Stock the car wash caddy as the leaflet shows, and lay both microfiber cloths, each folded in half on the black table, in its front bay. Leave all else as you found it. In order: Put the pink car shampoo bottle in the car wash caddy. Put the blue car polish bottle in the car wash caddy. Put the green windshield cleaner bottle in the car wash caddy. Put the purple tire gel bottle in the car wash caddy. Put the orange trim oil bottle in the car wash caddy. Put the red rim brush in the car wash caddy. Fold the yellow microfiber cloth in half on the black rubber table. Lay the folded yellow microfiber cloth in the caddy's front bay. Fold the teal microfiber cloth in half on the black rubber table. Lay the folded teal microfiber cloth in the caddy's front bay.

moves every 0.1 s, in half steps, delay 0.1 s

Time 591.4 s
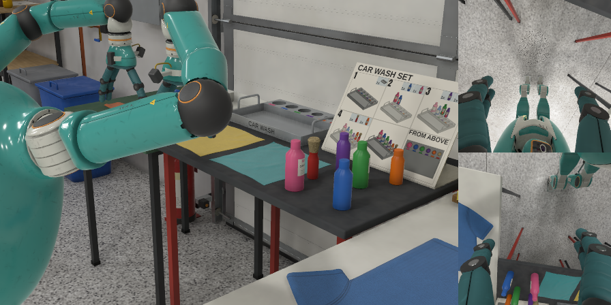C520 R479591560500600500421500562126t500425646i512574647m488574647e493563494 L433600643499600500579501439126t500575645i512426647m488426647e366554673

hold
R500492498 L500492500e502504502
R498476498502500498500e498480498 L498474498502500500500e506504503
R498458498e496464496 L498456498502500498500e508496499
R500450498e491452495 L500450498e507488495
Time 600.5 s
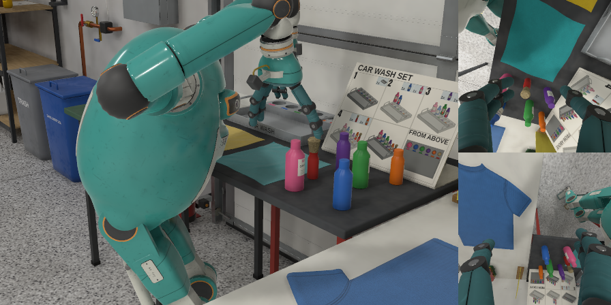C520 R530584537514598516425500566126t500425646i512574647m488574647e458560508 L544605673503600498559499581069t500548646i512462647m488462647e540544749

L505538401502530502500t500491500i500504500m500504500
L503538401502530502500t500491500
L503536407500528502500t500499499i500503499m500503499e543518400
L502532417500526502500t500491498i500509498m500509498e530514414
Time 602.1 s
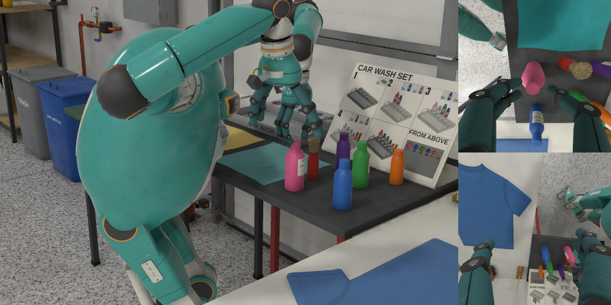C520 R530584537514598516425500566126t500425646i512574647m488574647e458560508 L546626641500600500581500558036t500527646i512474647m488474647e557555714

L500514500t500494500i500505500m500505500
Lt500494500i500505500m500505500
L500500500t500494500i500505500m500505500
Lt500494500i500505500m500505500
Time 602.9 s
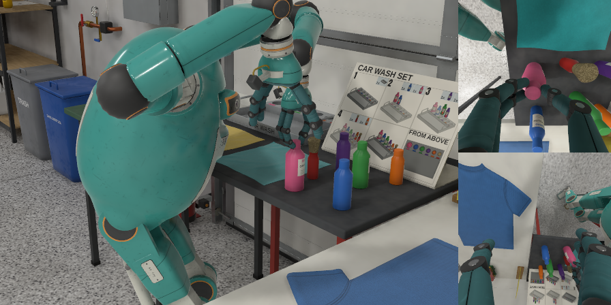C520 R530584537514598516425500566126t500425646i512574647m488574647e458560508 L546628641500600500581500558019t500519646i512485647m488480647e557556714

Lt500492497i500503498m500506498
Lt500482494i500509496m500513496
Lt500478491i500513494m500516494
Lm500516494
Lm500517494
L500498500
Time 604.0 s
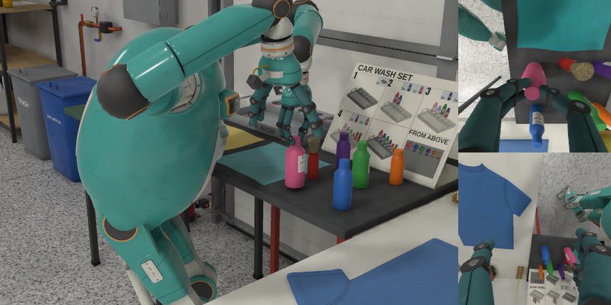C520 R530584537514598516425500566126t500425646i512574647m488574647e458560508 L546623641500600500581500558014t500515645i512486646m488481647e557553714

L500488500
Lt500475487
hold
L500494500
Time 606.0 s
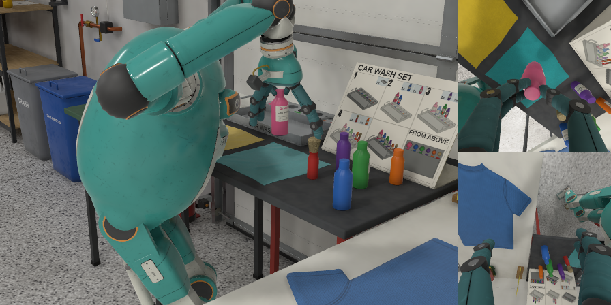C520 R530584537514598516425500566126t500425646i512574647m488574647e458560508 L540609709500600498598500478014t500515645i512486646m488481647e504552778

L501500613502542500500
L503500610502548502500
L505502610502550502500
L509502612500552500500e432498502
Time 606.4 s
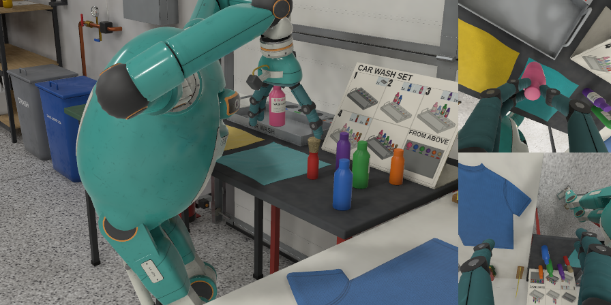C520 R530584537514598516425500566126t500425646i512574647m488574647e458560508 L541609734498600499586501449014t500515645i512486646m488481647e482550781

L509500612500550500500
L511500611502546500500
L511502611502544500500
L511502611502544500500
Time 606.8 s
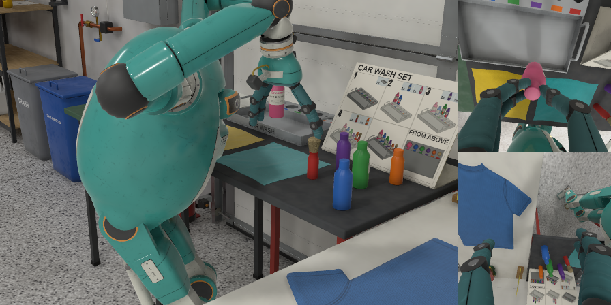C520 R530584537514598516425500566126t500425646i512574647m488574647e458560508 L543610758497600498562500422014t500515645i512486646m488481647e472549781

L511502611502544500500
L511502611502542500500
L511500609502542500500e513510505
L511502609504542500500
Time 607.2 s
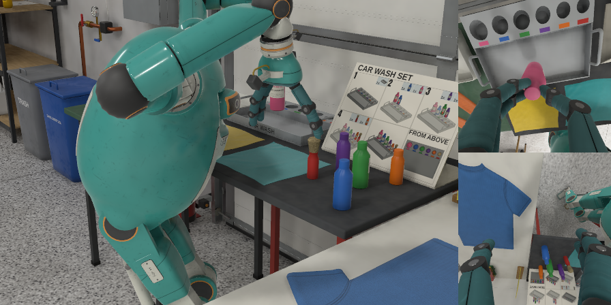C520 R530584537514598516425500566126t500425646i512574647m488574647e458560508 L545611783497600499535500406014t500515645i512486646m488481647e473550781

L513502609504544500500
L511502609502544502500
L511500609502542502500
L511500608502542500500
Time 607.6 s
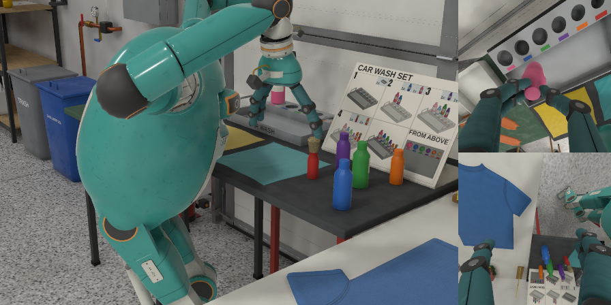C520 R530584537514598516425500566126t500425646i512574647m488574647e458560508 L548611807497600500503501400014t500515645i512486646m488481647e480552782

L511502595502540500500
L510504581502536500500
L508512553502522500500
L505518526502508500500
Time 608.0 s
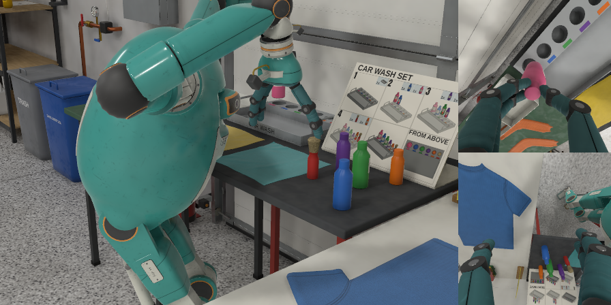C520 R530584537514598516425500566126t500425646i512574647m488574647e458560508 L549613827497600501476501403014t500515645i512486646m488481647e491555782

L503514508
L500504502502502500500
hold
hold
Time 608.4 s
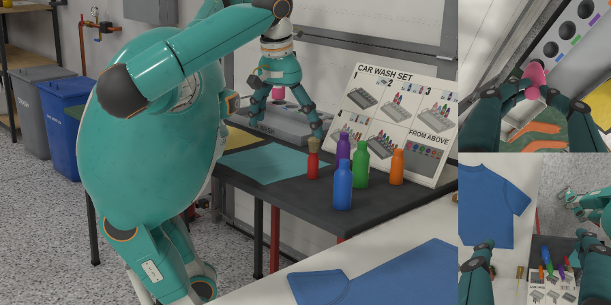C520 R530584537514598516425500566126t500425646i512574647m488574647e458560508 L550615829497600502474501403014t500515645i512486646m488481647e492555782

L503506492502500502500
L504514485
L503520488
L499524494
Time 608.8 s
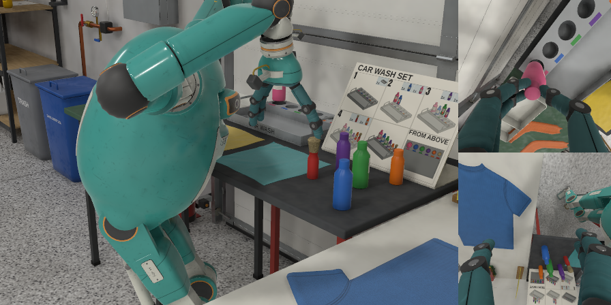C520 R530584537514598516425500566126t500425646i512574647m488574647e458560508 L550617827496600503474502404014t500515645i512486646m488481647e491555782

L500526498
L500526498
L500526500
L500522500
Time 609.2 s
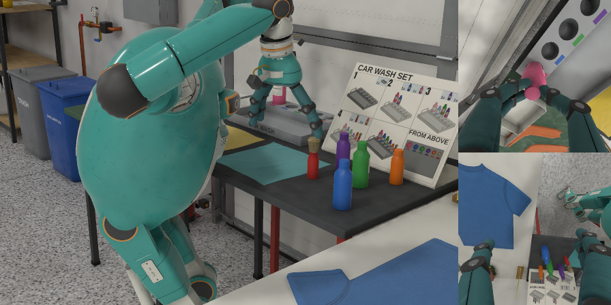C520 R530584537514598516425500566126t500425646i512574647m488574647e458560508 L550624827496600503474502403014t500515645i512486646m488481647e492556782

L500512500
Lt500476488i500518492m500524489
hold
L500498498
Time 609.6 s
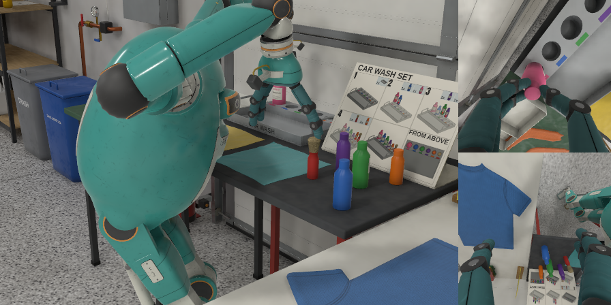C520 R530584537514598516425500566126t500425646i512574647m488574647e458560508 L550626827497600503474502403014t500515645i512487646m488481647e492556783

hold
L500500500t500481492i500514495m500518493
L500498500t500493498i500505498m500506498
Lt500501500i500499500m500499500
L500496500t500502500i500498500m500498500
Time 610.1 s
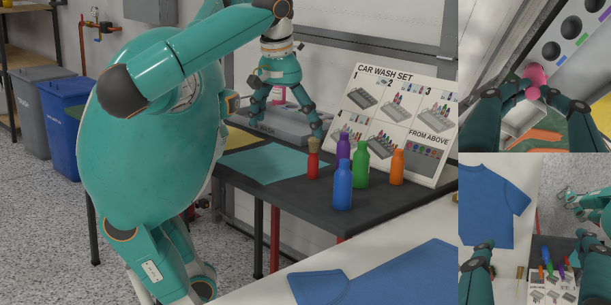C520 R530584537514598516425500566126t500425646i512574647m488574647e458560508 L550626827497600503474502403016t500516646i512485646m488480647e492556783

L500492500t500503500i500497500m500497500
L500472498t500503500i500496500m500496500
L501454492t500512499i500487500m500488499
L504452465t500516499i500483500m500486499
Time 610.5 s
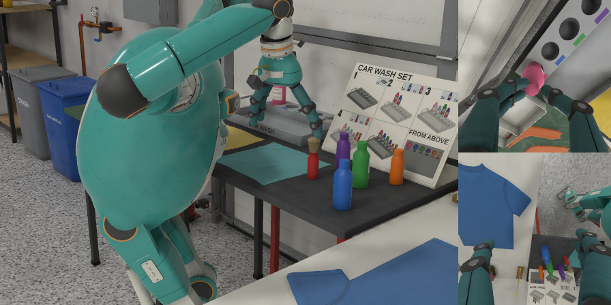C520 R530584537514598516425500566126t500425646i512574647m488574647e458560508 L550621826497600503474502403027t500522646i512480646m488475647e491555782

L506458435m500490500
L510476410t500508500m500496500
L512492396
L513502390e478498501
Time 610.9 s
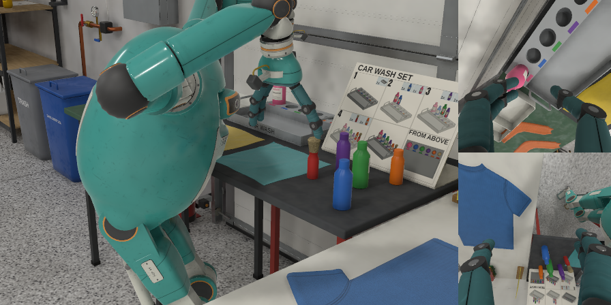C520 R530584537514598516425500566126t500425646i512574647m488574647e458560508 L552615808497600504474503404052t500535645i512466646m488465647e484552782

L513504390e486502502
L513502390496500498500
L511502390
L511504390
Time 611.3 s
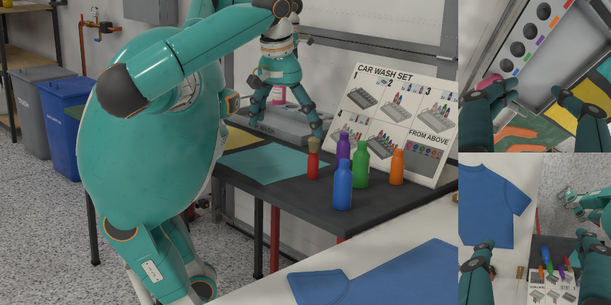C520 R530584537514598516425500566126t500425646i512574647m488574647e458559508 L555615784497600503474502403052t500535645i512466646m488466647e482552782

L511502390
L513502390
L513502390
L511502390
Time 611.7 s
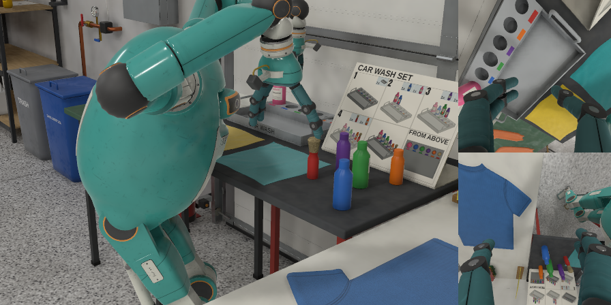C520 R530584537514598516425500566126t500425646i512574647m488574647e458559508 L558616760497600503474502404052t500535645i512466646m488466647e488552782

L511502390498500498500
L513504390
L513502390
L511502390e576504477
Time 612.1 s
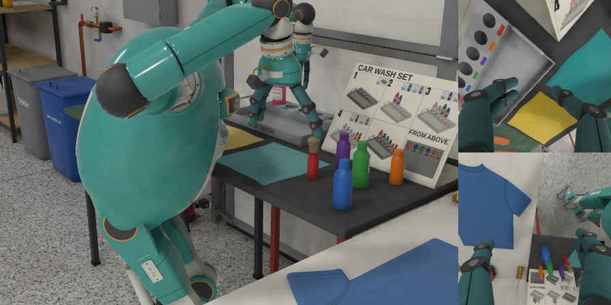C520 R530584537514598516425500566126t500425646i512574647m488574647e458559508 L560616736498600503474502404052t500535645i512466646m488466647e502554780

L511502390496500500500
L511502390
L511502390
L513502390
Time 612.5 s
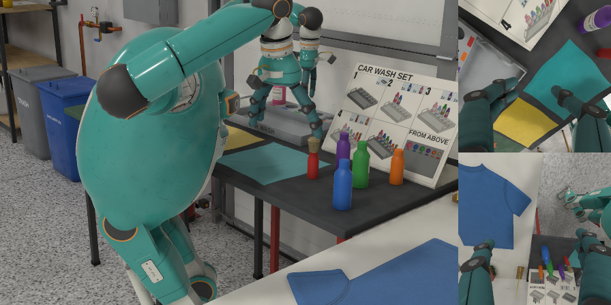C520 R530584537514598516425500566126t500425646i512574647m488574647e458560508 L562617711498600502474501404052t500535645i512466646m488466647e521555771

L513502390e584500440
L512502392e579498432
L512502392498498498500e574500425
L511504390
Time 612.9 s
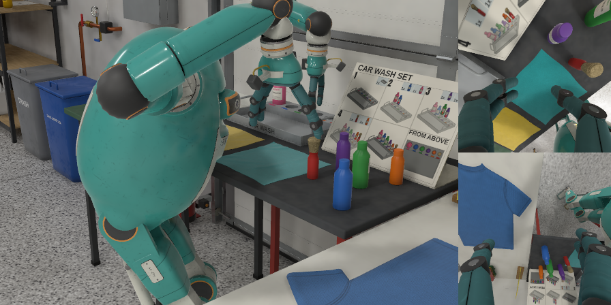C520 R530584537514598516425500566126t500425646i512574647m488574647e458560508 L565617687498600502474501403052t500535645i512466646m488466647e539556756

L511502390
L511502390
L513502390
L511502390498502498500e541498399
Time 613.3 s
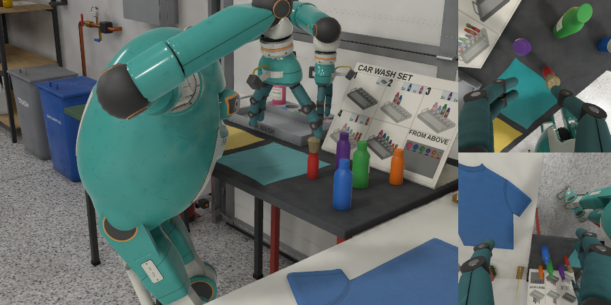C520 R530584537514598516425500566126t500425646i512574647m488574647e458560508 L568618663498600502475501403052t500535645i512466646m488466647e552557735

L512502392
L511500390498500498500
L511502390
L511502390
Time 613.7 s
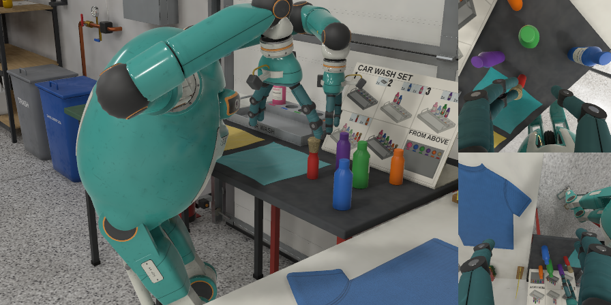C520 R530584537514598516425500566126t500425646i512574647m488574647e458560508 L570618639499600501474501403052t500535645i512466646m488466647e558557712

L512502392
L510502398
L509502408
L508502431498500498500
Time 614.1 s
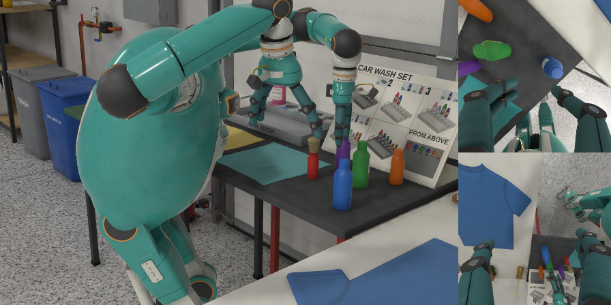C520 R530584537514598516425500566126t500425646i512574647m488574647e458560508 L572619616499600501474501403052t500535645i512466646m488466647e557559689

L507502455
L504502479
hold
hold
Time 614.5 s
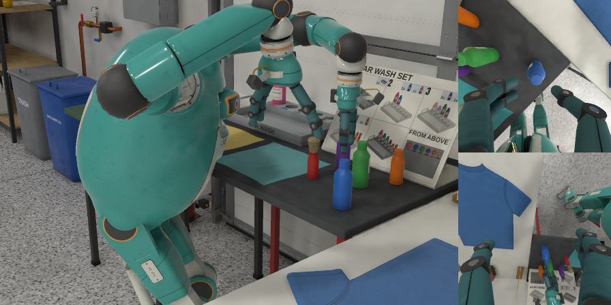C520 R530584537514598516425500566126t500425646i512574647m488574647e458560508 L573619610499600501474500403052t500535645i512466646m488466647e556560683

hold
L502516496t500495500i500505500m500505500
L503530492
L503538492t500495500m500505500
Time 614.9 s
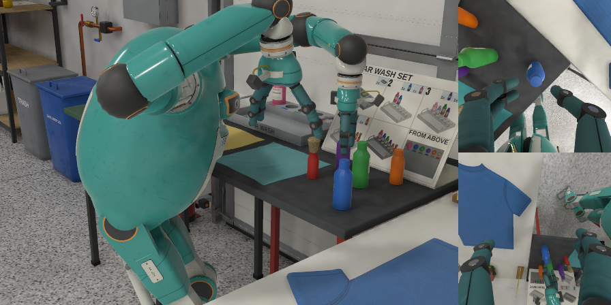C520 R530584537514598516425500566126t500425646i512574647m488574647e458560508 L574622610499600500474500403046t500532645i512469646m488469647e556562682

L502538496t500495500i500505500m500505500
L500534498t500495500i500505500m500505500
L500526500t500495500i500505500m500505500
L500514500t500495500i500505500m500505500
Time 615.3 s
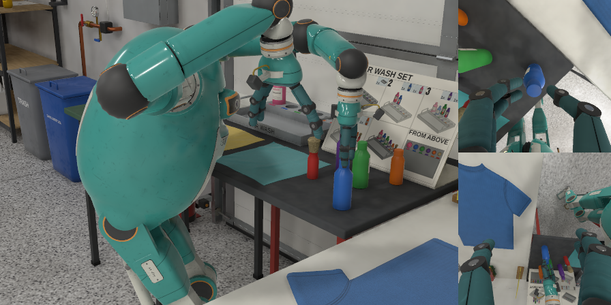C520 R530584537514598516425500566126t500425646i512574647m488574647e458560508 L574630609499600500474500403035t500527645i512474646m488474647e556566681

L498506500t500495500i500505500m500505500
Lt500495500i500505500m500505500
Lt500495500i500505500m500505500
Lt500495500i500505500m500505500
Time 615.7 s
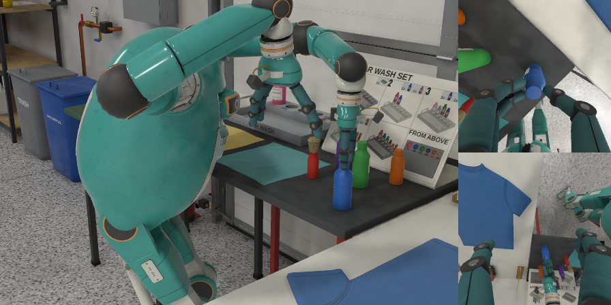C520 R530584537514598516425500566126t500425646i512574647m488574647e458560508 L574630609500600500474500403024t500521645i512480646m488480647e556566681

Lt500495500i500505500m500505500
Lt500501500i500505500m500505500
Lt500501500i500505500m500500499
Li500505500
Li500505500m500499500
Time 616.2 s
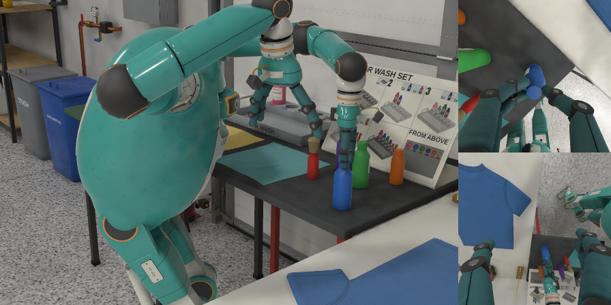C520 R530584537514598516425500566126t500425646i512574647m488574647e458560508 L574630609499600500474500403019t500520646i512485647m488482647e556566681

Lt500490497i500506498m500508498
Lt500484493i500510495m500513496
hold
L500498500t500483493i500511495m500514496
L500490500t500483493i500512495m500515495
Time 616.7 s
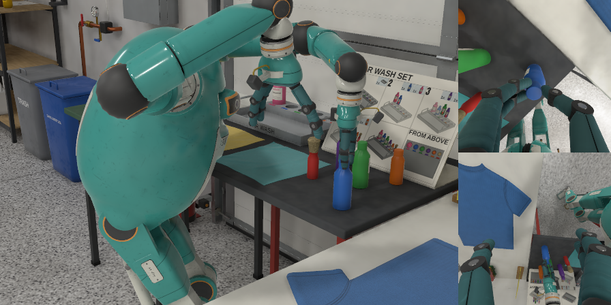C520 R530584537514598516425500566126t500425646i512574647m488574647e458560508 L574630609499600500474500403015t500518645i512488646m488483646e556566681

L500482500
L500468500
L500460500
L500470500t500481492i500514494m500517493
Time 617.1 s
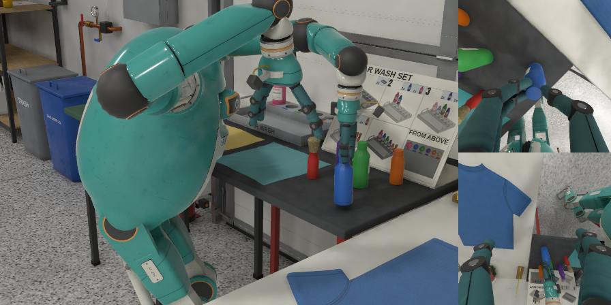C520 R530584537514598516425500566126t500425646i512574647m488574647e458560508 L574624609500600500474500403015t500517645i512488646m488483647e556563682

Lt500478490i500516493m500519492
Lt500476488i500518491m500521490
hold
L500496500i500518492
